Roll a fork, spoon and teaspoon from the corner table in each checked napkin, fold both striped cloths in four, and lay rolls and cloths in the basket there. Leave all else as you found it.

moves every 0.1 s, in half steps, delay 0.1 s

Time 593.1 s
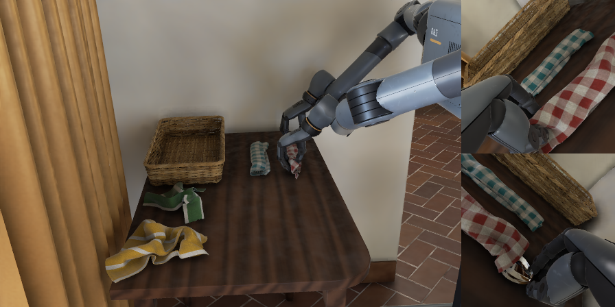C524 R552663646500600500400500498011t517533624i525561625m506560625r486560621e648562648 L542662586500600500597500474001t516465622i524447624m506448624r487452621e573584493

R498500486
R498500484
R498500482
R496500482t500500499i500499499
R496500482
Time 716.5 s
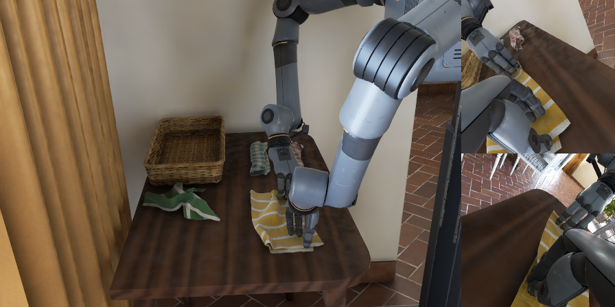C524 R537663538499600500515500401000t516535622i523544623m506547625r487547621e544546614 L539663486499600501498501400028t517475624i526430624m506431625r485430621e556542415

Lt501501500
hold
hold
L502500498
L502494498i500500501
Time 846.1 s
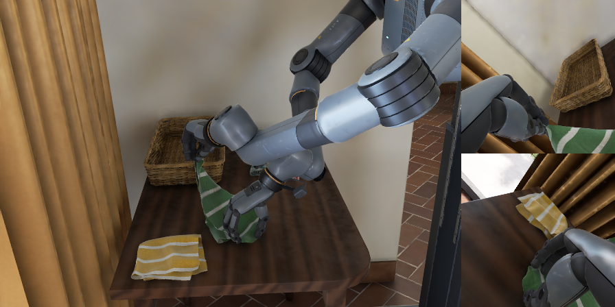C524 R504663490497600507402498480033t516522624i526571625m506572624r485572621e553581573 L476617509469589532542543420000t514455624i524449625m506450626r487453621e559554416

hold
hold
Rt501504500i500496500m500495500r500496500
R500510504500502502500
Ri500495500m500495500r500496500
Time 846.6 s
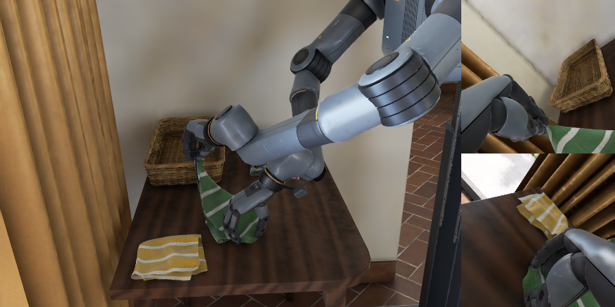C524 R505663490497600507402499480030t516523623i526569625m506569625r485570621e553581573 L476617509469589532542543420000t514455624i524449625m506450626r487453621e559554416

Rt501504500i500495500m500495500r500496500
Rt501504500i500495500m500495500r500496500
Ri500495500m500495500r500496500
Rt502505500i500495500m500495500r500496500
Rt502506500i500495500m500495500r500496500
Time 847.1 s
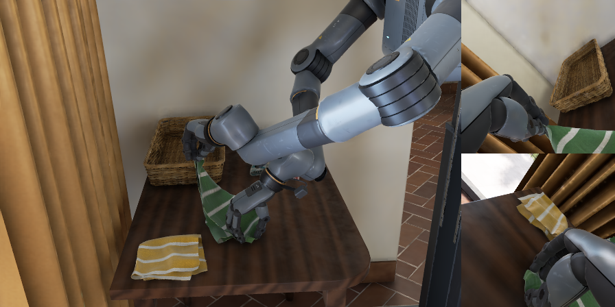C524 R505663490497600507402499481021t515524624i525562625m506562625r486564621e553581573 L476617509469589532542543420000t514455624i524449625m506450626r487453621e559554416

Rt502501500i500495500m500495500r500496500
Ri500495500m500495500r500496500
Ri499495500m500495500r500496500
Ri499494500m500495500r500495500
Ri499494500m500494500r500495500
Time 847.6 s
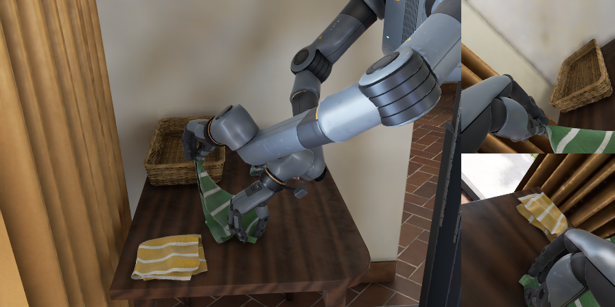C524 R505663490497600507402498481015t515524624i524556625m506555625r486558621e553581573 L476617509469589532542543420000t514455624i524449625m506450626r487453621e559554416

Ri499493499m500494500r500495500
Rt502509499m500498499r501493500
Rt503521495i499490496m500496497
Rt504532490i499486494m500494496
Rt504529489i499485493m500493496
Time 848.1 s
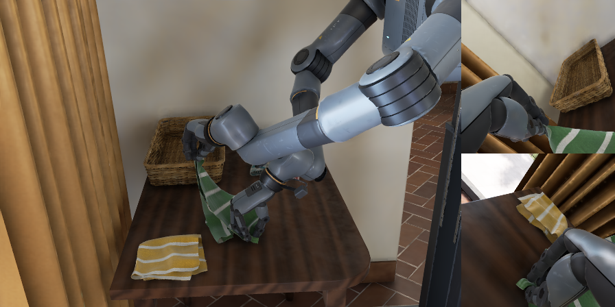C524 R505664491497600507402498481000t516532622i523546623m506548623r487548621e553581573 L476617509469589532542543420000t514455624i524449625m506450626r487453621e559554416

Ri499484492m500493497
Rt504527489i499484492m500492497
hold
Rt504527489m500492496
Rt505527488
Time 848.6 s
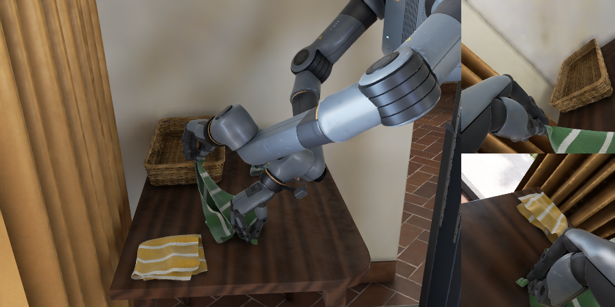C524 R505664490497600507402498481000t516535622i523547624m506547624r487548621e553581573 L476617509469589532542543420000t514455624i524449625m506450626r487453621e559554416

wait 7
R498506502
R498504504
hold
R500502502
R500500502
R500498502
hold
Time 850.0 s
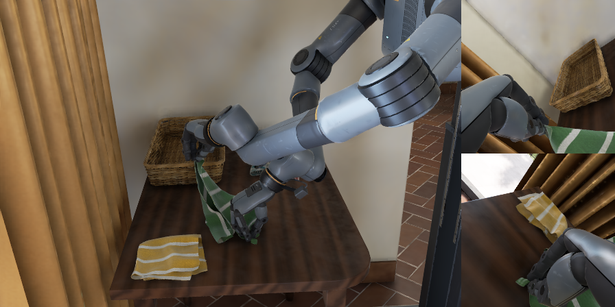C524 R505664491497600507402498481000t516536622i523547624m506547624r487548621e553581573 L476617509469589532542543420000t514455624i524449625m506450626r487453621e559554416

R500498500
hold
hold
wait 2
R500488504498494498500
R503476508496488498500
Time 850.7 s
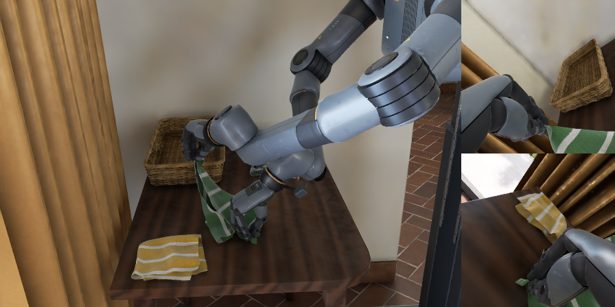C524 R505663491497600507402498480000t516536622i523547624m506546624r487548621e553581574 L476617509469589532542543420000t514455624i524449625m506450626r487453621e559554416

R503472510496486496500
R503472510496486496500t504526489
R503472508496486496500e486480532
R503474508496486496500e485478530
R503474508496486496500t504526488
